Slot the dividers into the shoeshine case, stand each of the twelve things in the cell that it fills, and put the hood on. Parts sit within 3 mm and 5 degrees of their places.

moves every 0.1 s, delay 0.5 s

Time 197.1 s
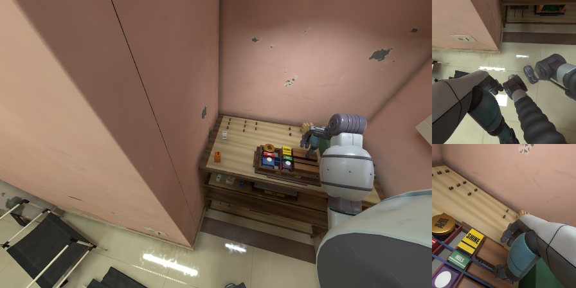C549 R619653371495599484524517596059t522518653i534598655m509598654e603650257 L472702210532563430526423442119t521514652i530370654m506370654e457633119

R526504548507531505500
R527506550508532504500
R526506549509532503500
R526505549510532502500
R525506549510533500500
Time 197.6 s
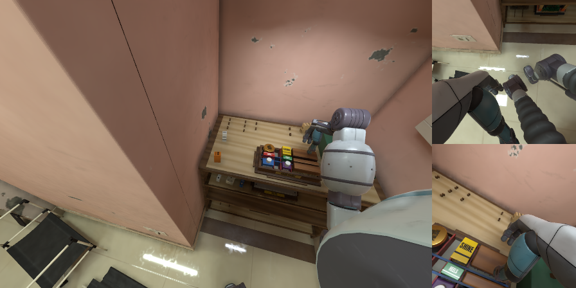C549 R622648376491599488534515593068t522514653i534602655m509602654e602649263 L472702210532564430526423442119t521514652i530370654m506370654e457633119

R525506550510533499500
R524506550510532498500
R522506548510531497500
R518505539508526497500
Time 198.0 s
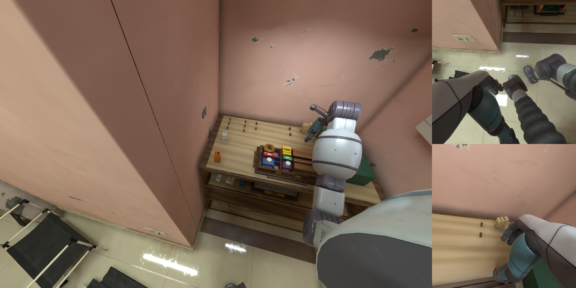C549 R634650398480598506573511568069t522513653i534603654m509603654e591646283 L472702210532564430526423442119t521514652i530370654m506370654e457633119

R512504529506519497500
R507502515504511497500
R502501506
hold
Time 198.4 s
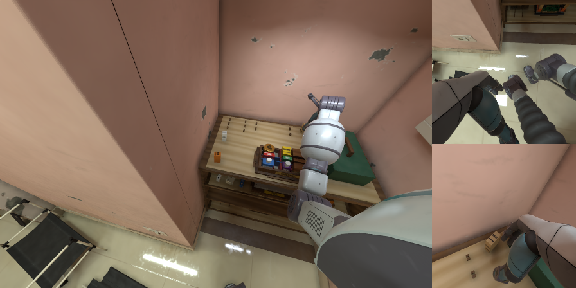C549 R643652416485596523593506536069t522513653i534603654m509603654e584641295 L472702210532564430526423442119t521514652i530370654m506370654e457633119

hold
hold
hold
R501507501
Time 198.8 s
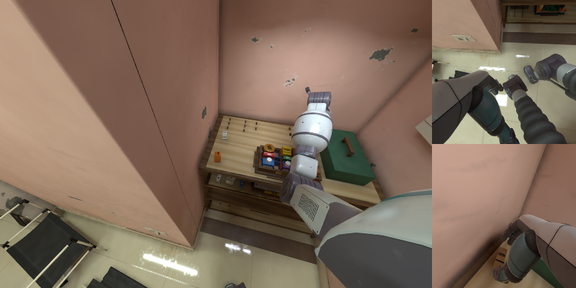C549 R649653429496594534600501509069t522513653i534603654m509603654e580635306 L472702210532563430526423442119t521514652i530370654m506370654e457633119

R501513501
R501517500499500500500
R500516500t500503500i500498500m500498500
R500515500t500507500i500495500m500495500
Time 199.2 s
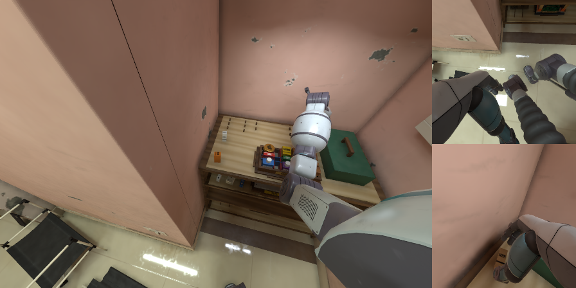C549 R649653429497594534600500508069t522513653i534603654m509603654e580635306 L472702210532563430526423442119t521514652i530370654m506370654e457633119

R500513500i500495500
R500508500i500495500m500495500
R500503500t499500500i500499500m500499500
Rt500504500i500498500m500498500
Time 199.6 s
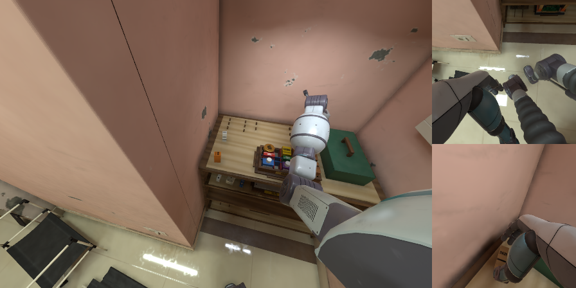C549 R649659430497594533600500508068t522514653i534602655m509603654e580636305 L472702210532563430526423442119t521514652i530370654m506370654e457633119

Rt500501500i500497500m500497500
Rt500504500i500495500m500495500
Rt500499500i500495500m500495500
Rt500503500i500499500m500499500
